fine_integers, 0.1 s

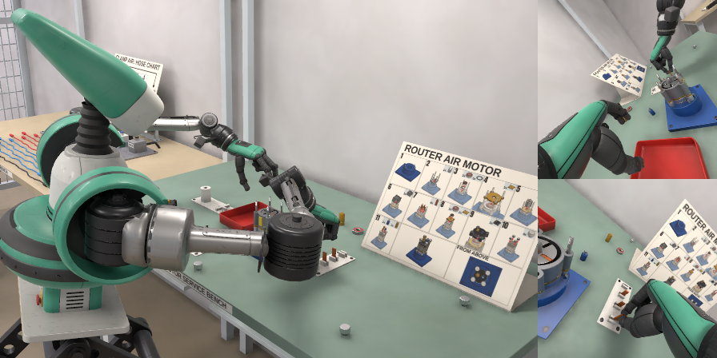R 549 14 64, 0 -1 -100, 96 26 0, 0, tips 15 38 125, 17 52 126, 7 43 71, -10 40 63, -21 39 57. L 530 327 123, 24 -24 -94, -64 69 -34, 68, tips 15 -5 125, 24 -88 126, 6 -88 126, -10 -40 66, -21 -39 59. Base. Camera -81 -1155 722, 37 86 -34, 92 -39 1
54915,1434,6390,19018,24944,-79,0,1511,3830,12468,1669,5210,12583,651,4349,7102,-1004,3989,6288,-2092,3950,5654,53034,32661,12308,-10915,27557,-4764,6794,1536,-529,12461,2399,-8828,12589,639,-8818,12561,-958,-4011,6616,-2113,-3901,5947,0,0,0

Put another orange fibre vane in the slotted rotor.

54914,1458,6547,19017,24948,-94,0,1600,4584,12261,1766,4556,12395,651,4351,6785,-1004,4040,6023,-2099,4001,5463,53031,32672,12287,-10917,27558,-4762,6792,1523,-512,12462,2396,-8844,12589,636,-8834,12563,-963,-4015,6617,-2137,-3947,5912,0,-1,-2
